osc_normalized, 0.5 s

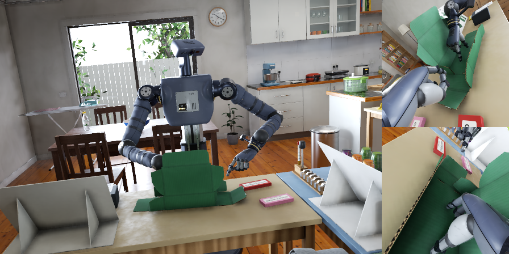R 484 -23 14, 2 1 -100, 7 100 2, 65, tips 13 -9 124, 14 97 126, 7 45 63, -10 43 56, -22 42 51. L 404 234 88, 14 -23 -96, -64 72 -26, 0, tips 32 -78 95, 29 -110 122, 6 -40 64, -10 -37 59, -22 -38 55. Base. Camera 1851 113 659, -98 -6 -21, -4 99 -9

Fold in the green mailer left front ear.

[0.000, 0.000, 0.000, 0.000, 0.000, 0.000, -0.04, 0.000, 0.000, 0.000, 0.000, 0.000, 0.000, 0.000, 0.000, 0.000, 0.000, 0.000, 0.000, 0.000, 0.000, 0.000, -0.361, -0.113, -0.023, 0.039, -0.059, -0.106, 1.00, 0.000, 0.000, 0.000, 0.000, 0.000, 0.000, 0.000, 0.000, 0.000, 0.000, 0.000, 0.000, 0.000, 0.000, 0.000, 0.000, 0.000, 0.000]
